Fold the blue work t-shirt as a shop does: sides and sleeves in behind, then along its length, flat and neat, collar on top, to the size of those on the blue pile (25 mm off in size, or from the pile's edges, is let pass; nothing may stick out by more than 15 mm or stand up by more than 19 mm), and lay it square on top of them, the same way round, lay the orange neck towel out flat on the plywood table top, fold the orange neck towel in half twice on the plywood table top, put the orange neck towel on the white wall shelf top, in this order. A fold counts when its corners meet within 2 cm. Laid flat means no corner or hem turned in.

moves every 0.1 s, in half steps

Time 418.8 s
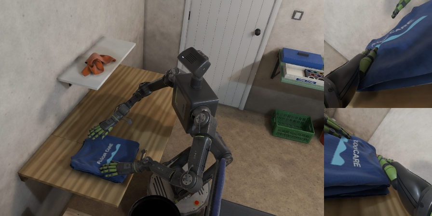C541 R429824539470591471435458437028t556604574i527641600m504653602r482645597l460623585e491797639 L457837481455589499589545503029t555396574i526356596m505346601r483356598l461380588e556780436

Lr500501502
hold
Li501501502
Lr500501501
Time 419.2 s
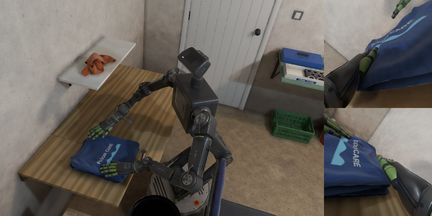C541 R429824539470591471435458437028t556604574i527641600m504653602r482645597l460623585e491797639 L457837481455589499589545503030t555396574i527356596m505346602r483356598l461379588e556780436

Lm500501501
Li500499499
Lm500501501
Li500498497r500500501
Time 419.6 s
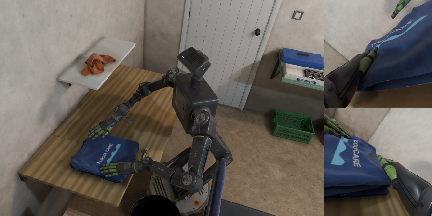C541 R429824539470591471435458437028t556604574i527641600m504653602r482645597l460623585e491797639 L457837481455589499589545503030t556396574i527356596m505346602r483356598l461379588e556781436

Lm500502501
hold
L502498500
L502492500r500501501
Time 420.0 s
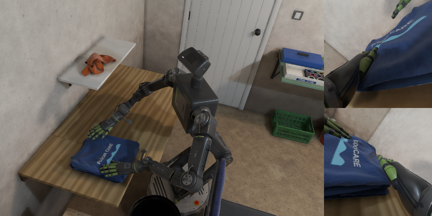C541 R429824539470591471435458437028t556604574i527641600m504653602r482645597l460623585e491797639 L457837481455589499589545503029t556396574i527357597m505347602r482355598l461379588e556780436

L502486500i500499496r500501500
R502498502 L500480500r500500499
L500474500498500498500i500499497m500499500r500501500
R500498502 L498472500i500501501r500501499
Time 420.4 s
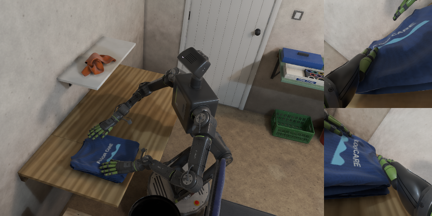C541 R429824539470591471435458437028t556604574i527641600m504653602r482645597l460623585e491797639 L457833481456590499590544503029t556396574i527356594m505348603r483358602l461379588e556778435

L498470502500500498500i500502504r500497495
R500500502 L496470502
L494472499500500498500i500500501
L494478499
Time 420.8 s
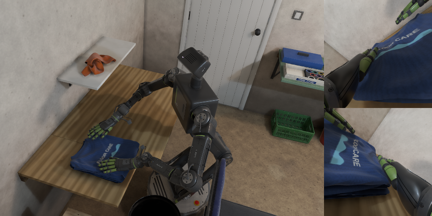C541 R429825539470591471435458437028t556604574i527641600m504653602r482645597l460623585e491796639 L456828481457590499590543503029t556396574i527357598m505347602r483358601l461379588e555775434

L490482503498500498500l500501501
R502500502 L483486504l500498497
R500500502 L473488505500502498500r500501500e473490505
R500500502 L467490506r499497496e469490507
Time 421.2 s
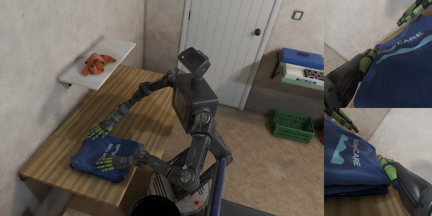C541 R428825539470591471435458437028t556604574i527641600m504653602r482645597l460623585e491796639 L452825482458591499591542502029t556396574i527357597m505347602r483359602l461380589e551773434

L463490510500502500500
R502502502 L461492510
L459492510500502500500
R500500502 L459494510r500497496l499498497
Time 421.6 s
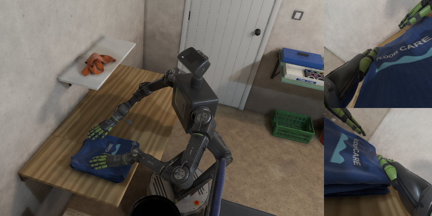C541 R428825539470591471435458437028t556604574i527641600m504653602r482645597l460623585e492797639 L443823484459591499591541501029t556396574i527357597m505347602r482358601l461379588e543773437

R500500500 L461494510500502500500r500501500
R500502500 L463496508r500497496
R502502500498500500500 L463498508500502500500
R502502500 L463502508500502500500
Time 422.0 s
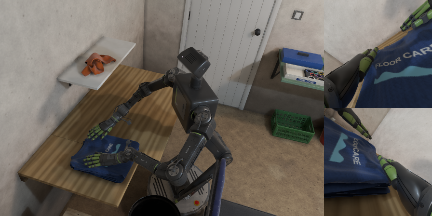C541 R428826539470591470435458437028t556604574i527641600m504653602r482645597l460623585e492797639 L434823486459591500591541500029t556396574i527357597m505347602r483359602l461380588e537773441

R500502502 L463504506500502500500
R500504502500500502500 L463504506500504500500e466494520
R500504500 L465506506e468494521
R500504500498500502500 L471508505
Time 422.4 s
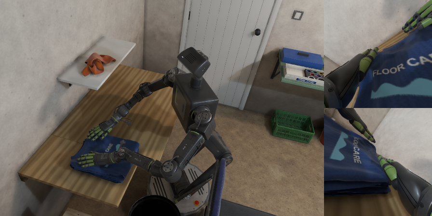C541 R428827540469590470435457437028t556604574i527641600m504653602r482645597l460623585e492797639 L426825487460592501592540498029t556396574i527357597m505347602r483358601l461380588e530772445

R500506500 L481510504500502502500
R502506500 L490510503
R502506500 L494512503
R502508500 L498512502500500502500
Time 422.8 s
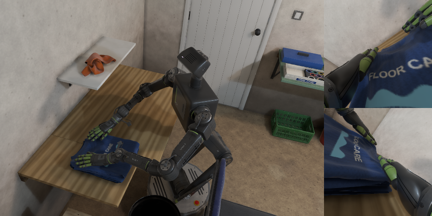C541 R427829540469590469435456438028t556604574i527641600m504653602r482645597l460623585e493798639 L422828488459591501591541497029t556396574i527357597m505347602r483358601l461380588e528774448

R502508500 L500514500
R502508500 L500514502
R502508500 L500512502500500502500
R502506500 L500510500
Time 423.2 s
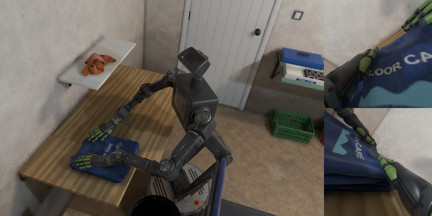C541 R427831539469590469435456438028t556604574i527641600m504653602r482645597l460623585e494799638 L422831488458591501591542497029t556396574i527357597m505347602r483358601l461380588e528777449

R502504500 L502508500
R502502500 L502506502r500501500
Lr500497496
L502500500r500496494
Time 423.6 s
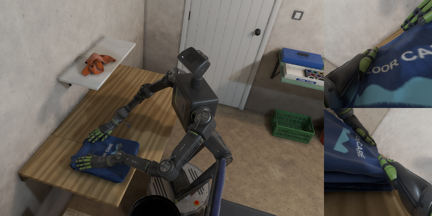C541 R427832539469590469435456438028t556604574i527641600m504653602r482645597l460623585e494800638 L421833488458591501591542497029t556396574i527357597m505347602r483360603l461380588e528778450

R502498502 Lr499494492
Lr499495493
R502498500 Lr500500499
hold
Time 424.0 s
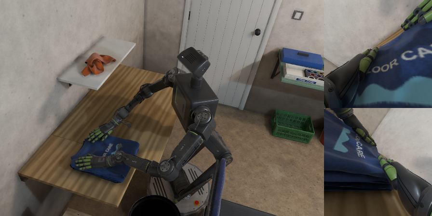C541 R427832540469590469435456438028t556604574i527641600m504653602r482645597l460623585e494799638 L421833488458591501591542497029t556396574i527357597m505347602r482357600l461380588e528778450

Lr500501500
L502498498r500496495
Lr499495493
Lr499495492
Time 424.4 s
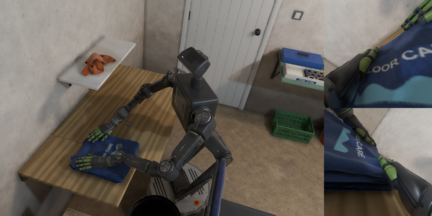C541 R427833539469590469435456438028t556604574i527641600m504653602r482645597l460623585e494800638 L422833488458591501591542497029t556396574i527357597m505347602r483358601l461380588e528778450

Lr500499497
Lr500500499
Lr500501500
R502500500 Lr500501500
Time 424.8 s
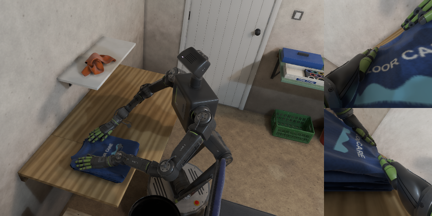C541 R427832539469590469435456438028t556604574i527641600m504653602r482645597l460623585e494800638 L422833488458591501591542497029t556396574i527357597m505347602r483359602l461379588e528778450

L502500500r499495493
R502502500 L500502500r499494491
R500502500 L500504502r499494490
R500504500 L502502502500500502500r499496492
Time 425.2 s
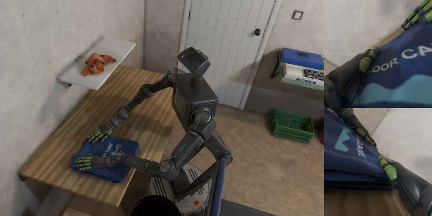C541 R427833539469590469435456438028t556604574i527641600m504653602r482645597l460623585e494800638 L421833488458591501591542497029t556396574i527357597m505347602r482355598l461379588e528779450

R502504500 L502502500r500499497
R502504500500500502500 L502504500r500501502
R502504500 L502504500r500500502
R502506502i500503496 L502504502r500502503
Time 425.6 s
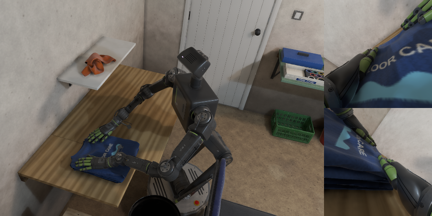C541 R427834539468590469436455438028t556604574i527641600m504653602r482645597l460623585e495800637 L421835488457590501590543497029t556396574i527357597m505347602r482354596l461379588e528780451

R502506502i500504495 Lr500501502
R500506500i500504494 L500504500502500502500l500501501
R500504500i500504494 L500506500l500498497
R502504500t499500501i500503494 L502506502
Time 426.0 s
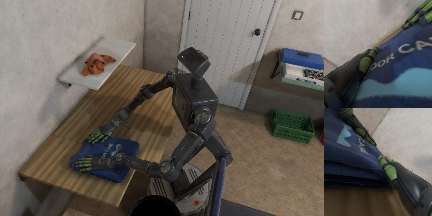C541 R427836539468589469436455438030t556604574i527644597m504653602r482645597l460623585e495801637 L421836488456590502590544497029t556396574i527357597m505347602r482354597l461380589e529781451

R502506500500500502500i500503494 L502504502r501501501l499496495
Ri500503493 L502504500l499497495
R502504500t501499501i501503493 L502504500500500500500t499500500r501501501l499497495
R500504500 L502504502l500499498
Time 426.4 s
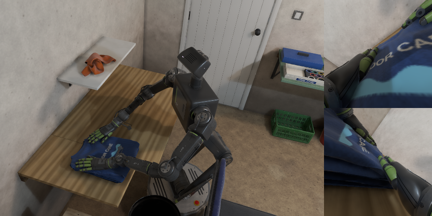C541 R427837539467589469436455438031t555604574i527647591m504654602r482645597l460623585e496802637 L421836488456590502590544497029t556396574i527356597m505347602r483355597l460378587e529782452

R500504500i500499502 Lr500502501l500499497
Rt501499500i500496507 Ll500499497
Lt501500500l499499496
Rt500499500 Lr500501502l499498494
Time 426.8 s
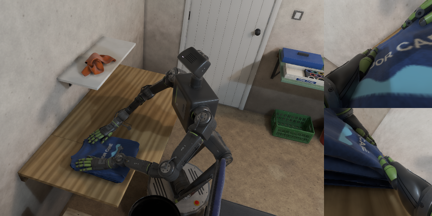C541 R427837539467589468436454438030t555604574i527645595m504654602r482645597l460623585e496802637 L421837488456590502590544497029t555396574i527356597m505347602r483355597l460378586e529782452

L502502500l499496491
Rt501500501i499499502 Lm500500499l500499499
Rt500500501
Rt501500501
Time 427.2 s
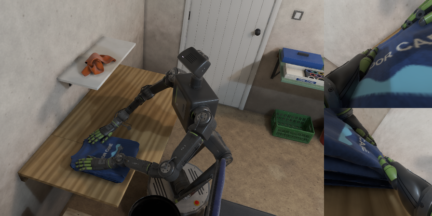C541 R427837539467589468436454438030t556604574i527644596m504654602r482645597l460623585e496802637 L421837488456590502590544497029t556396574i527356596m504347601r482355597l460376582e529782452

Li500501501l500502503
Ri500498502 Lm500500501l500501502
hold
R502498502 L502498500
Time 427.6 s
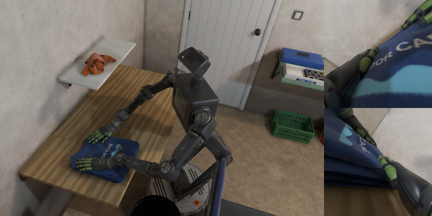C541 R427837539467589468436454438030t556604574i527643597m504654602r482645597l460623585e496802637 L421837488456590502590544497030t556396574i527357597m505346601r482355597l460377585e529782452

R502492502t499500500 L502490500
R502486502 L504482498
R504478500 L504472498498500498500
R506474501500498500500 L506464499
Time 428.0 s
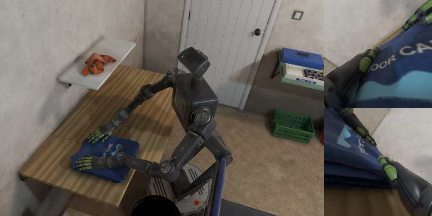C541 R427835539467589469436455438029t555604574i527642598m504654602r482645597l460623585e496801638 L421834488457590501590543497029t556396574i527357597m505346602r482356599l460377585e529780450

R508474503i500501499 L510460499500500496500r500499499e494464483
R511480509 L514460498500498496500i500499499e496464481
R514482516500498500500 L518458498500494498500
R522486521500496500500 L525460497500492498500
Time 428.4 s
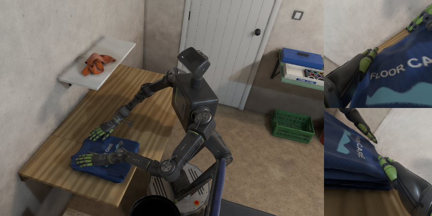C541 R429830541468589468437455437030t555604574i527643597m504654602r482645597l460623585e495799641 L424826487458591500591542499030t556396574i527356597m505346602r482355598l460377585e529774446

R525488527500496500500 L528460497500492498500
R525492529500496500500 L533464496500494498500
R523496527500496500500 L537466494500494496500
R523498525500496500500 L537466494500494496500
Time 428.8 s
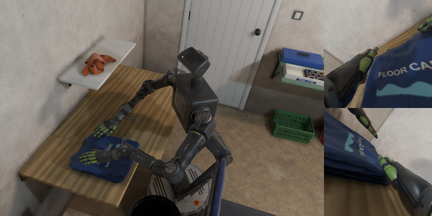C541 R434829547469589468439455435030t555604574i527643597m504654602r482645597l460623585e498797648 L431818486460592498592540504030t556396574i527356596m505346602r482355598l460377585e533770442

R523498525498496500500 L537468494500492498500
R523498525498496500500 L535470494500490498500
R521498524500496502500 L535470494498488498500e511484487
R521500524500496502500 L537472492498486498500e511482487
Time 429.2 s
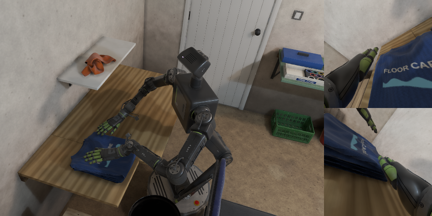C541 R439829552469589466441454434030t555604574i527643597m504654602r482645597l460623585e502794654 L439812484462592495592539511030t556396574i527356596m505346602r482355598l460377585e537767438

R521502524500496500500 L537476492500486498500
R520502522500496500500 L533478494500486498500
R516502518500496500500 L529482495500488498500
R515500514 L523486494500492500500
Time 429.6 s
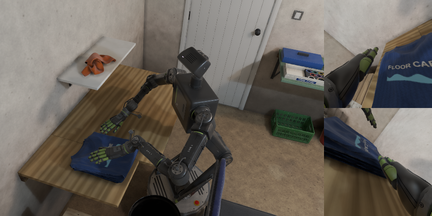C541 R443830557470589465443454432030t555604574i527643597m504654602r482645597l460623585e504791659 L446807483463593492590538520030t556396574i527356596m505346602r482355598l460377585e540766436

R511500511498498500500 L519490496500494500500
R507500507 L512494497
L506496499
hold
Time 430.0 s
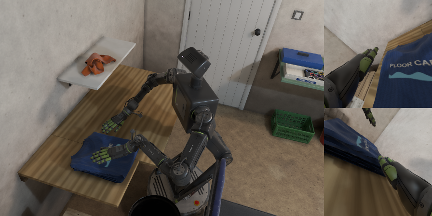C541 R444830558470588464444453432030t555604574i527643597m504654602r482645597l460623585e506791661 L448806482464593491590538522030t556396574i527356596m505346602r482355598l460377585e541766436

hold
L502498500500498498500
L504494496503490494500
L507488491505482490500
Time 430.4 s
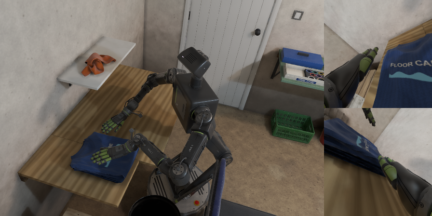C541 R444830558470588464444453432030t555604574i527643597m504654602r482645597l460623585e506791661 L449806481467594490590535527030t556396574i527356596m505346602r482355598l460377585e540765436

L509482487506474487500
L512482485506472483500
L512484485506474483500
L511486487504478486500
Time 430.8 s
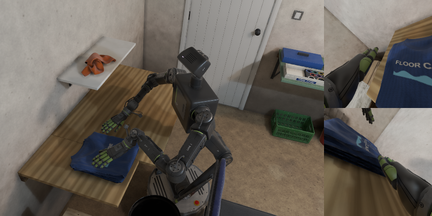C541 R444830558470588464444453432030t555604574i527643597m504654602r482645597l460623585e506791661 L451803478480597490586522546030t556396574i527356596m505346602r482355598l460377585e536764438

L507490495503486492500
L504496498
hold
hold
L502498500i500501501
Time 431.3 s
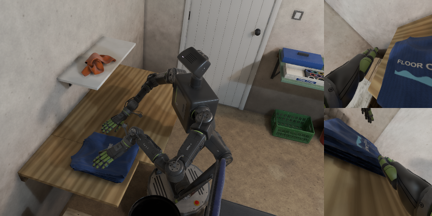C541 R444830558470588464444453432030t555604574i527643597m504654602r482645597l460623585e506791661 L452802478483598490585520550030t556396574i527356596m505346602r482355598l460377585e534763439

Lt510506503i499505506m500503503
Lt522528517i497516515m500513511r501506506l501501502
Lt516558536i496524520m500527519r502513512l503502504
Lt486583546i496531521m499539519r504524518l507509510
